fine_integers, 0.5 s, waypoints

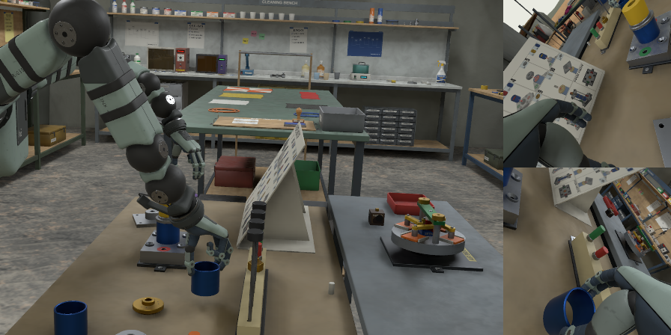R 495 -284 76, 0 1 -100, 91 42 0, 48, tips 12 8 105, 20 68 105, 5 68 105, -8 34 49. L 512 262 133, -1 0 -100, -70 71 1, 63, tips 13 -2 104, 20 -77 105, 6 -77 105, -9 -34 55. Base. Camera 334 -1346 502, 22 95 -21, 98 -21 4
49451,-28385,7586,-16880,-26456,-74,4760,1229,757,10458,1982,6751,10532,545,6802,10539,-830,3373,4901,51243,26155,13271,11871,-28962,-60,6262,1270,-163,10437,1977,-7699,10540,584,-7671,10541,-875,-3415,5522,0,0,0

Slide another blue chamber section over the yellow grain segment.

47966,-21099,16153,-19711,-24520,-27,3306,1324,2253,10309,1906,6089,10450,539,6008,10331,-832,3519,4696,53534,36064,8236,11905,-29022,67,6273,1276,-163,10438,2022,-7667,10535,580,-7691,10542,-874,-3355,5445,8,-2,-2
